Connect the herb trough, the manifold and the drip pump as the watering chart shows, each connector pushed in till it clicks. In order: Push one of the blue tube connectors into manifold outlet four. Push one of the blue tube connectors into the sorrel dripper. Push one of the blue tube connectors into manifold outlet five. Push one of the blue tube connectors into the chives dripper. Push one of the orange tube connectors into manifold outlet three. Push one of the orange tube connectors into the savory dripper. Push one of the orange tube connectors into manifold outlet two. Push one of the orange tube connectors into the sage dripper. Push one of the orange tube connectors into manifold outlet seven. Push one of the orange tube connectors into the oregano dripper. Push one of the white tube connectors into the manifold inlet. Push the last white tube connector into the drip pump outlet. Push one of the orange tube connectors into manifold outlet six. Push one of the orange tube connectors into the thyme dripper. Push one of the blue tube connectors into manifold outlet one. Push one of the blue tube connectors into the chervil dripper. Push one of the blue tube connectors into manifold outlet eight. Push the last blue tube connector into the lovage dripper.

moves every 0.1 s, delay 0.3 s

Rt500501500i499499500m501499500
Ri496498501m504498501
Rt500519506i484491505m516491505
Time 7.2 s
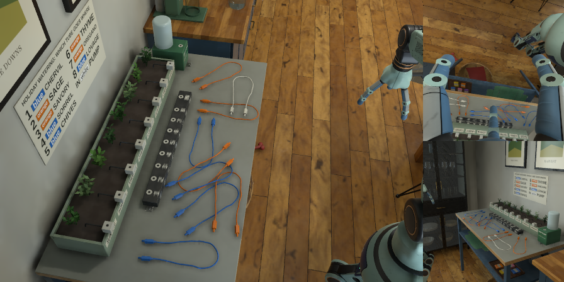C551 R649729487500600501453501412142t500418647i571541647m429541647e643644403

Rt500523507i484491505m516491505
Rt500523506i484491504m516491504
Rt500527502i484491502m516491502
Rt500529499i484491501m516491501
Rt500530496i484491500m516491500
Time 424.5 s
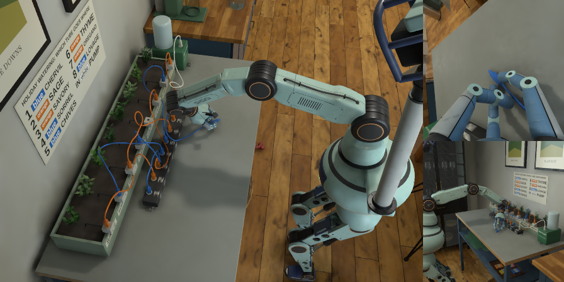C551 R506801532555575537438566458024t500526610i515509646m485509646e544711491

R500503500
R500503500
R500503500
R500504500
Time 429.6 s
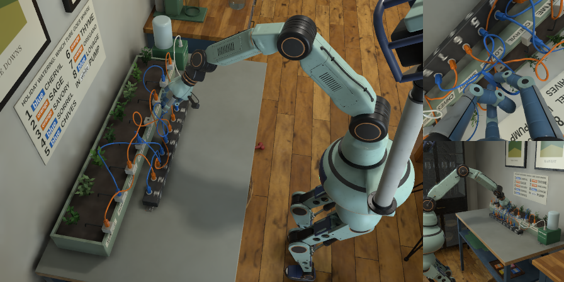C551 R459766515437577488425436484019t500527603i512502644m487502643e566672495

R479505494495503513500
R481511496497502508500
R486514498
R493510499
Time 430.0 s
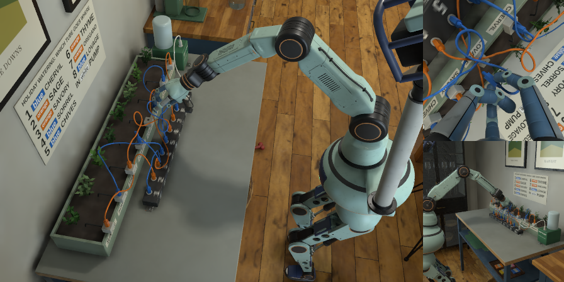C551 R450763513423562486438422492018t500527604i512502644m487502643e564675495

hold
R500500499
hold
R500501500
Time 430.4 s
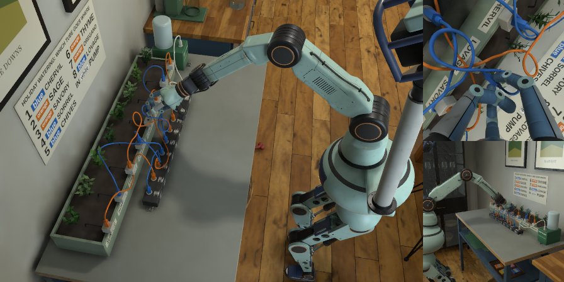C551 R444768511419556486444417495019t500527603i512502644m487502643e560681496

R500502500
R499503500499500500500
R499504500
R500505501499500500500
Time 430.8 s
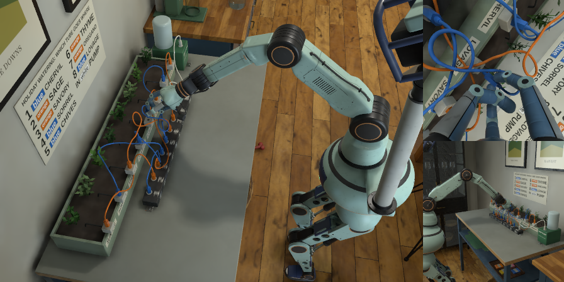C551 R444768511418556486444417495018t500526604i512502644m487502643e560681495

R500505500
R500504500
R500504500
R500504500
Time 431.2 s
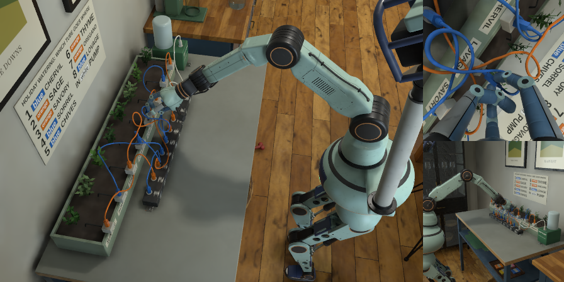C551 R444770511418556485444417496018t500527603i512502644m487502643e559682496

R500504500
R501505500
R501506500
R501506500
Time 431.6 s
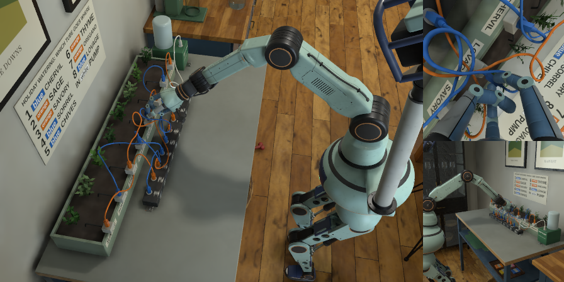C551 R444771511418556485444417496017t500527603i511502643m489503643e559683496

R501507500
R500507500
R499500500500500500500
R500499500
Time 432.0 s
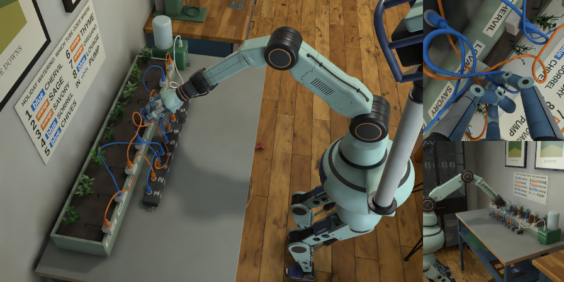C551 R444773511418556485444417496017t500527604i511504643m489505643e558684496

hold
hold
hold
hold
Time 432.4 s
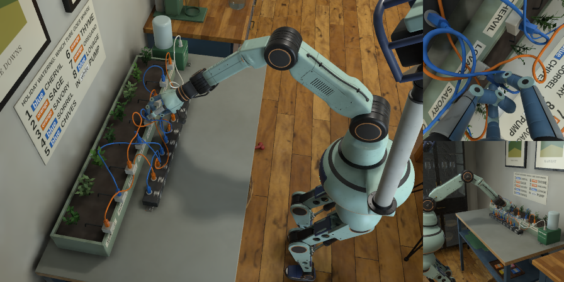C551 R444773511418555485445417497017t500527603i511503643m489505643e558684496

hold
R501502500498500500500
R502502501496500501500
R501502502495500502500
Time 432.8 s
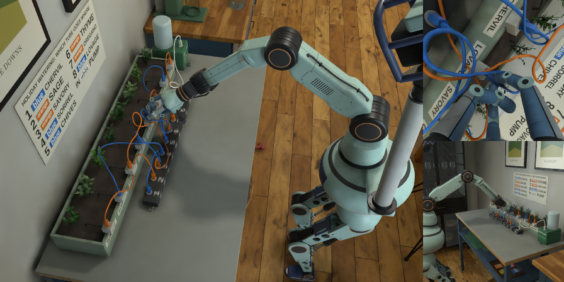C551 R444773511418555485445417497017t500526604i511503643m489505643e558684496

R501502502495500503500
hold
R501503501499500501500
R502505500
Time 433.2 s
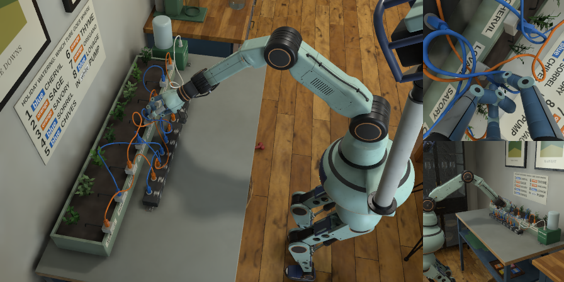C551 R445773511417553482446416500017t500527603i511503643m490506643e558684498

R502506499
R501506499
R501506500
R499507501
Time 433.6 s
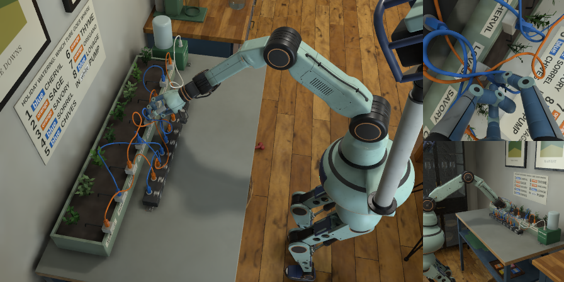C551 R445774512416550481448414503018t500527603i512503644m490506643e558685498

R497508501
R498508501
R499507500
R500506500
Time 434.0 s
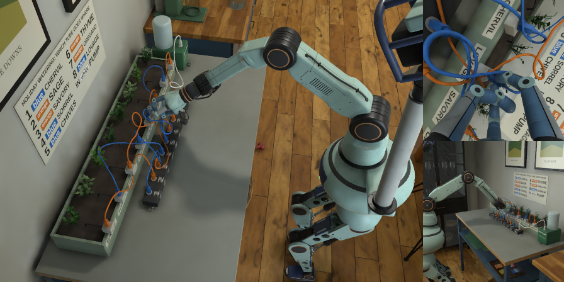C551 R445775512416550481449414503018t500527604i512504644m490508643e558686499

hold
hold
hold
hold
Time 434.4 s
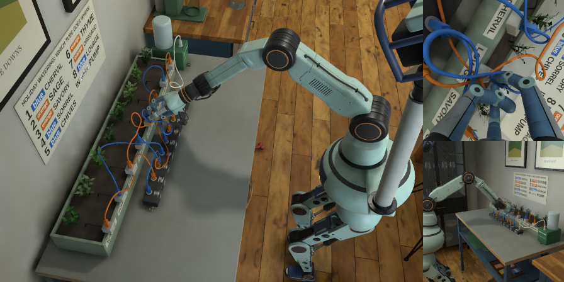C551 R445776512416550481449414503019t500527603i512505644m491509643e557687499

Rt500499504i495499497m503497497
Rt500499501i506503499m494503499
R499505500
Ri506503499m494504499
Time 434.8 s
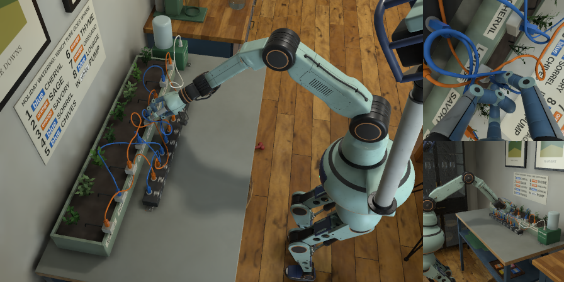C551 R445776512416550481449414503019t500526604i512505644m491509643e557687499

Ri507504500m493504500
Rt500500501i502502502m497501502
Ri499501502m500498502
Rt500500502i496499502m503496502
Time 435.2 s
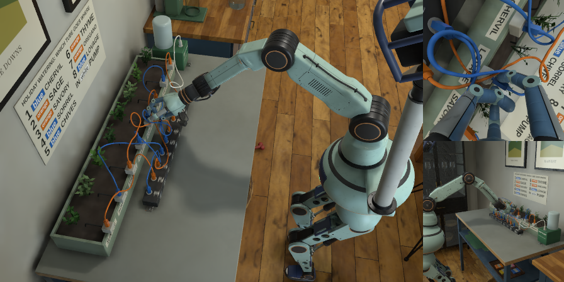C551 R445777512416551481448415503025t500526604i517508643m486511642e557687499

Rt500500502i497499502m502497502
Rt500500502i499500502
Rt500500502i499500502m499500502
Rt500500503i499500502
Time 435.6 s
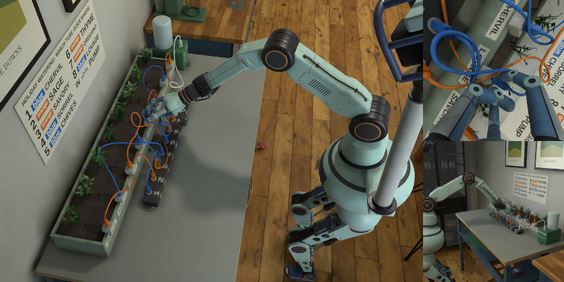C551 R445777512416551481448415503028t500526606i518510644m483511644e557687499

Rt500500502i498500502m500500501
R499496500i498500500
R499491500i497500499
R499489499i498501497
R498489499i501502498
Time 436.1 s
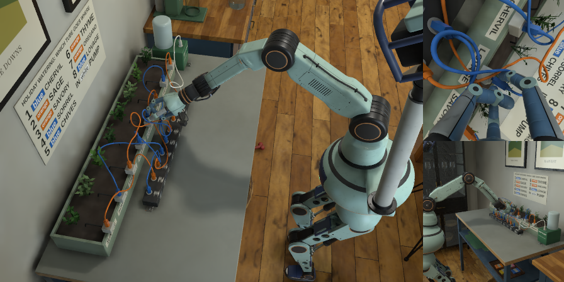C551 R445777512416551481448415503027t500526609i517509648m483510646e557687499

R498489499i504503498
R499491500i502501500
R500496500i501499501
hold
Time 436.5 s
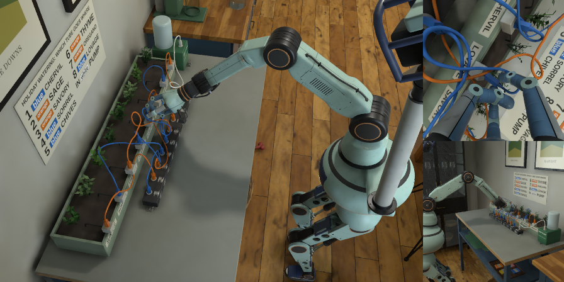C551 R444772511416551481448415503026t500526609i515510646m483510647e558685498

R500500500t500501497i497497501m503498500
Ri487493494m513492493
Rt500501497i486492493m514492493
Ri487492492m513492492
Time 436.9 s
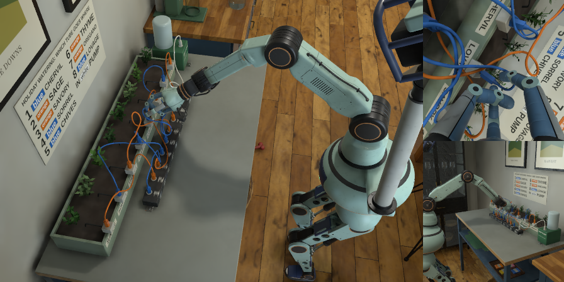C551 R444770511416551481448415503027t500526609i517510646m484510647e559684498

Ri487493491m513492491
Ri486495491
Ri487496492
Rt500500498m512495493
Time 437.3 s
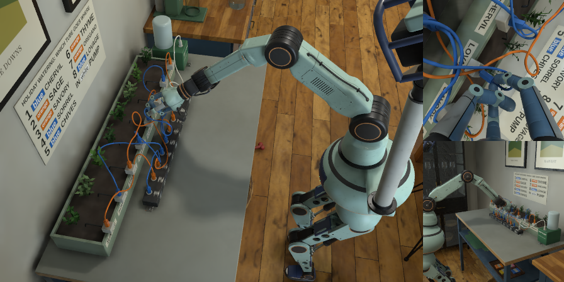C551 R444770511416550481448415503015t500527606i510504643m491504643e559684498

Rt500499497
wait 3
R498502499
R497503499
R497506499
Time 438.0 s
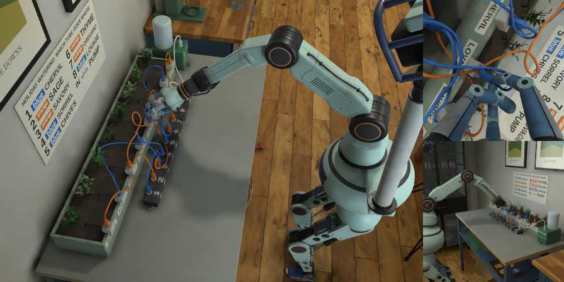C551 R444770511416550481448415503014t500526603i509502642m491503642e559683498

R499510499
R500513499
R500515499t500500499
R500517499500500499500i487494492m511491493
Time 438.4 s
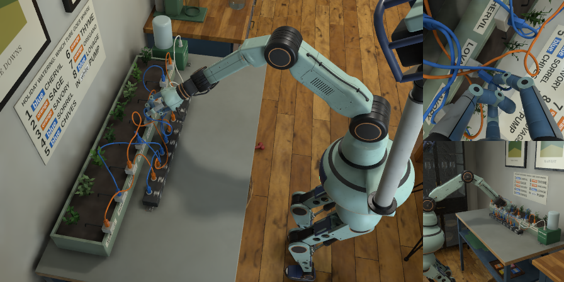C551 R443770511416550481448414503014t500526603i509503642m491503642e558684498

R499517500
R499516499m511491493
R499513499
R498504499t500501501i486491492
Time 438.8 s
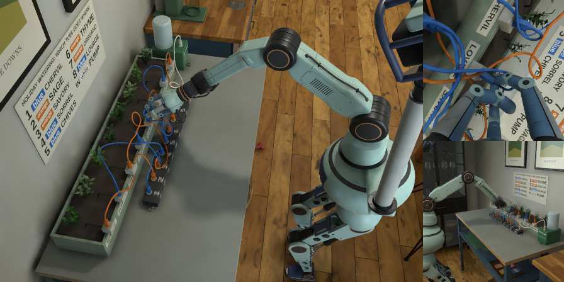C551 R443772511415550481449414503016t500526602i510506642m492507642e557686498

R498496499
R498496499
R499499499t500500502i487496493m512494493
Ri487499494
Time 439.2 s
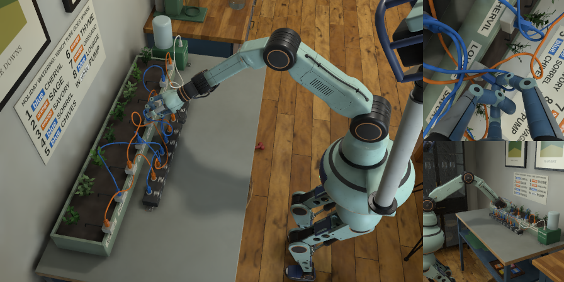C551 R443772511415550481449414503017t500526602i510507643m492509643e557686498

Rt500500499
Rt500499501i505503500m495503500
Ri506504499m494504499
Ri506504499m494504499
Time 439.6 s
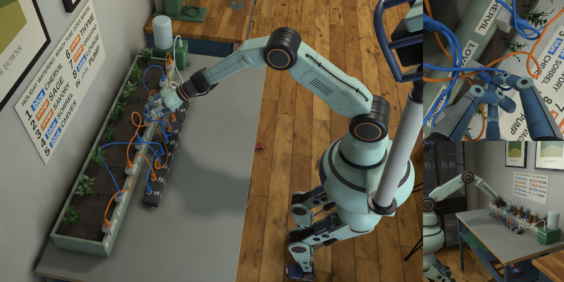C551 R443771511416550481448415503014t500527604i509502642m491503642e558685498

R500500500i507503499m493503499
Rt500500501i509506502m491506502
Ri512509504m488508504
Rt500500502i513510505m487509505
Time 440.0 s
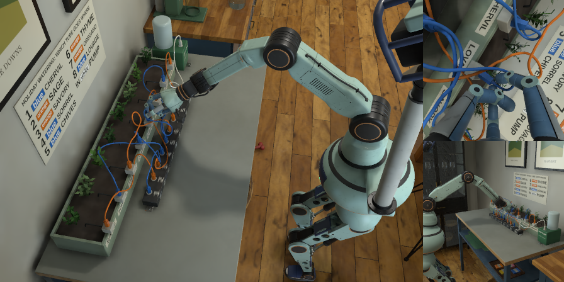C551 R443771511416551481448415503021t500526605i514505641m486507641e558685498

Rt500500502i513510504m486509503
Rt500500503i513509503m487508502
Ri513508502m490506501
hold
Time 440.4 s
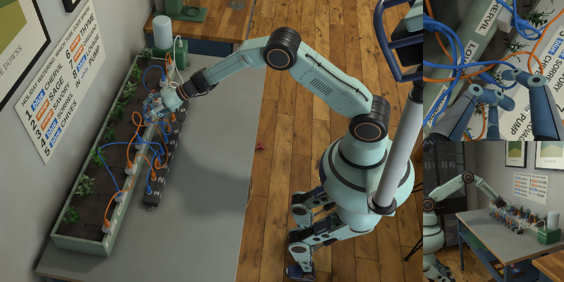C551 R443771511416551481448415503041t500526607i525513644m473515645e558685498

hold
hold
R507493501
R517486502
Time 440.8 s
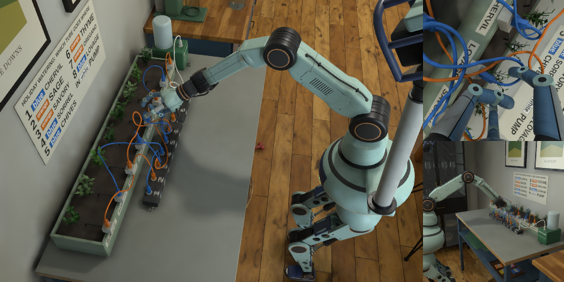C551 R443771511416551481448415503057t500526609i534520646m462522647e558685498

R530479500500500498500
R541477497500500496500
R547478493499499494500
R549481490498499492500
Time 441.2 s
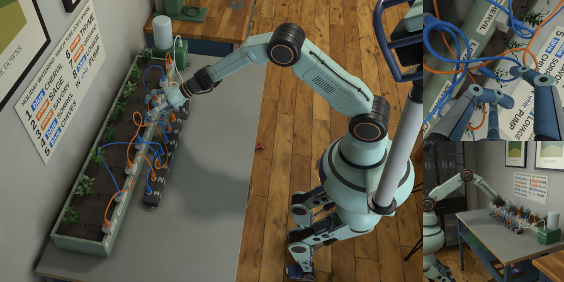C551 R448768512416551481448415503059t500526609i536521646m461522647e560681498

R548484489498500491500
R549484488499500491500
R548485488498499491500
R548485488498499490500
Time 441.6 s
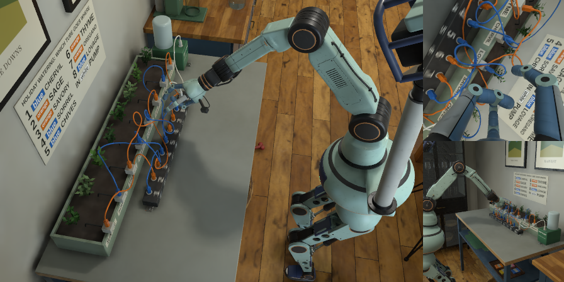C551 R468759509421558480440420504061t500526609i539522647m461522647e573665494

R548484488498500490500
R547485488499500491500
R536489491499499494500
R522493495499499496500
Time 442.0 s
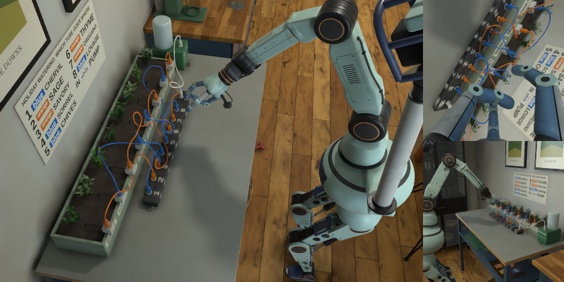C551 R490752503429567479431428506061t500526609i539522647m461522647e589653488

R510497498
hold
hold
hold
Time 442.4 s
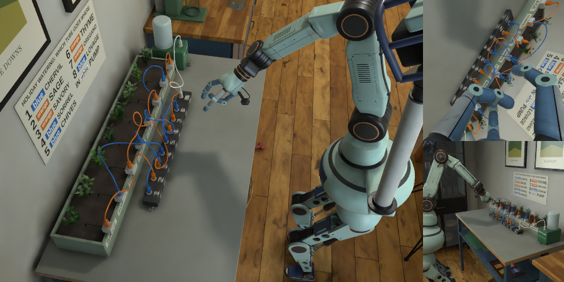C551 R503747500434572478426433506061t500526609i539522647m461522647e602646483

hold
hold
hold
hold
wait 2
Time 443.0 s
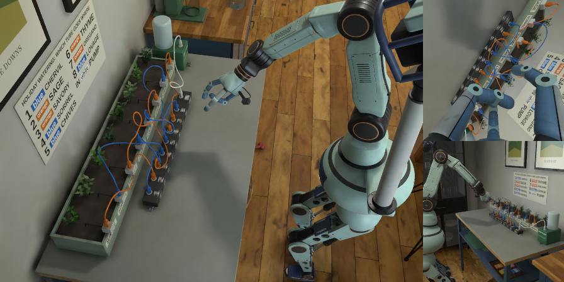C551 R504748500434572477425434506061t500526609i539522647m461522647e602646482

hold
hold
hold
hold
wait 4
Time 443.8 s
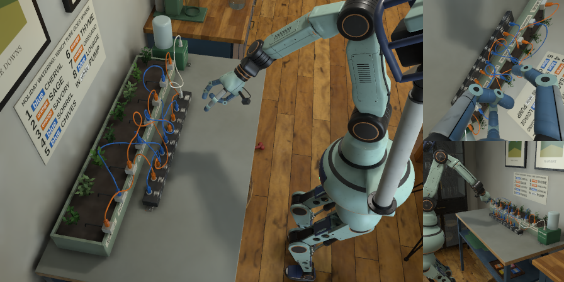C551 R504748500434572477425434506061t500526609i539522647m461522647e602646482

done
